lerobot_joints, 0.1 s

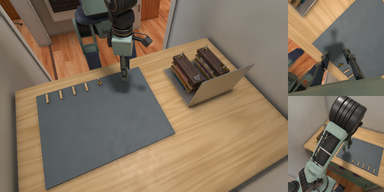R joints 32 35 32 119 -32 34 -41, 449 -36 113, 1 0 -100, 90 -45 1, 50. Torso joints 410. Base. Camera 862 -169 605, -47 26 -84, 41 91 5
{"j1.pos": 31.6, "j2.pos": 34.6, "j3.pos": 31.8, "j4.pos": 119.2, "j5.pos": -32.0, "j6.pos": 34.3, "j7.pos": -41.0, "grip.pos": 36, "t1.pos": 410.1, "forward.pos": 0.0, "left.pos": 0.0, "turn_left.pos": 0.0}

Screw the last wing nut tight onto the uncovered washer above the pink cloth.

{"j1.pos": 38.9, "j2.pos": 35.3, "j3.pos": 33.7, "j4.pos": 121.9, "j5.pos": -36.5, "j6.pos": 32.5, "j7.pos": -50.7, "grip.pos": 36, "t1.pos": 411.1, "forward.pos": 0.0, "left.pos": -0.1, "turn_left.pos": 0.0}
